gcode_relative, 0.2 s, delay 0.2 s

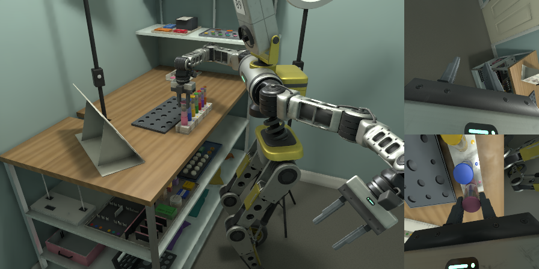R 354 -233 946, 0 0 -100, -89 45 0, 33. L 63 757 1089, 71 4 -70, 45 -80 41, 50. Base. Camera 360 1239 1606, -6 -87 -49, -100 7 0

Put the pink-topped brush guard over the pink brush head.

T1 G91 G1 X0.0 Y0.0 Z0.0 A0.0 B0.0 C0.0 S44.9
